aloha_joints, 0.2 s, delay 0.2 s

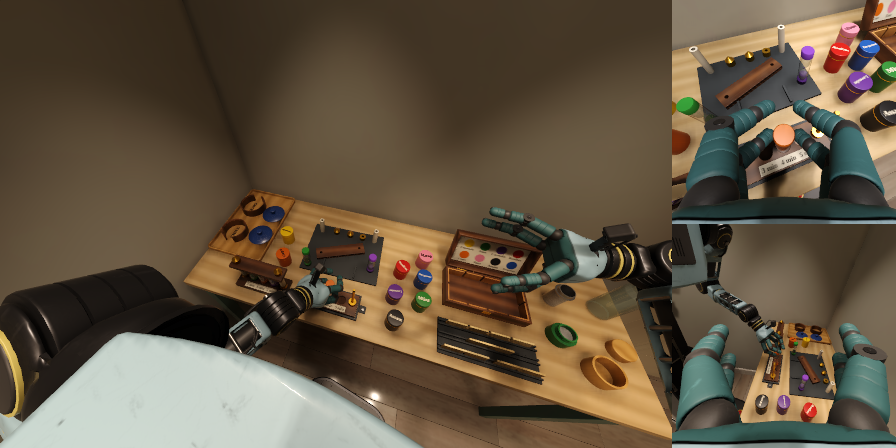R joints 33 38 -23 89 128 -89 8, 447 -113 410, -26 96 -12, 95 28 15, 112, tips 19 -66 131, 19 66 131, -19 66 131, -19 -66 131. L joints -42 16 -11 128 -7 -33 104, 373 185 129, 77 -14 -62, -18 -98 0, 17, tips 19 17 131, 19 -17 131, -19 -18 131, -19 18 131. Torso joints 913. Base. Camera 120 35 748, 56 30 -78, 47 -88 0
[-0.725, 0.272, -0.185, 2.232, -0.123, -0.577, 1.818, 0.16, 0.019, 0.017, 0.131, 0.019, -0.017, 0.131, -0.019, -0.018, 0.131, -0.019, 0.018, 0.131, 0.575, 0.663, -0.400, 1.551, 2.241, -1.559, 0.145, 1.00, 0.019, -0.066, 0.131, 0.019, 0.066, 0.131, -0.019, 0.066, 0.131, -0.019, -0.066, 0.131, 0.913, 0.000, 0.000, 0.000]

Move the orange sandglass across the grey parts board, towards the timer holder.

[-0.704, 0.264, -0.188, 2.182, -0.122, -0.548, 1.816, 0.16, 0.019, 0.017, 0.131, 0.019, -0.017, 0.131, -0.019, -0.006, 0.127, -0.019, 0.004, 0.127, 0.575, 0.663, -0.400, 1.551, 2.241, -1.559, 0.145, 1.00, 0.019, -0.066, 0.131, 0.019, 0.066, 0.131, -0.019, 0.066, 0.131, -0.019, -0.066, 0.131, 0.913, 0.000, 0.000, 0.000]
